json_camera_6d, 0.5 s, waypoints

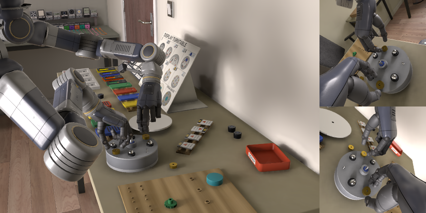R -135 112 1133, 2 93 36, 95 -14 29, 28, tips 14 25 124, 24 69 125, 6 68 125, -10 40 66, -22 39 60. L -46 62 1227, 3 93 36, 13 -36 92, 29, tips 15 -25 124, 24 -69 126, 6 -69 125, -10 -41 66, -21 -39 60. Base. Camera 596, -2 -93 -36
{"right": {"position": [-0.135, 0.112, 1.133], "rotation": [-0.322, -0.334, 0.886, 0.946, -0.135, 0.293], "gripper": 0.028, "thumb": [0.014, 0.025, 0.124], "index": [0.024, 0.069, 0.125], "middle": [0.006, 0.068, 0.125], "ring": [-0.010, 0.040, 0.066], "little": [-0.022, 0.039, 0.060]}, "left": {"position": [-0.046, 0.062, 1.227], "rotation": [-0.991, -0.024, 0.132, 0.132, -0.361, 0.923], "gripper": 0.029, "thumb": [0.015, -0.025, 0.124], "index": [0.024, -0.069, 0.126], "middle": [0.006, -0.069, 0.125], "ring": [-0.010, -0.041, 0.066], "little": [-0.021, -0.039, 0.060]}, "base": [0.000, 0.000, 0.000]}

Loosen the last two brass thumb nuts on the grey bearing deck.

{"right": {"position": [-0.135, 0.113, 1.133], "rotation": [-0.319, -0.334, 0.887, 0.948, -0.132, 0.291], "gripper": 0.029, "thumb": [0.015, 0.026, 0.124], "index": [0.024, 0.068, 0.125], "middle": [0.006, 0.069, 0.125], "ring": [-0.010, 0.040, 0.066], "little": [-0.022, 0.039, 0.060]}, "left": {"position": [-0.047, 0.074, 1.227], "rotation": [-0.980, -0.048, 0.192, 0.196, -0.358, 0.913], "gripper": 0.029, "thumb": [0.015, -0.025, 0.124], "index": [0.024, -0.069, 0.126], "middle": [0.006, -0.068, 0.125], "ring": [-0.010, -0.040, 0.065], "little": [-0.021, -0.039, 0.059]}, "base": [0.000, 0.000, 0.000]}
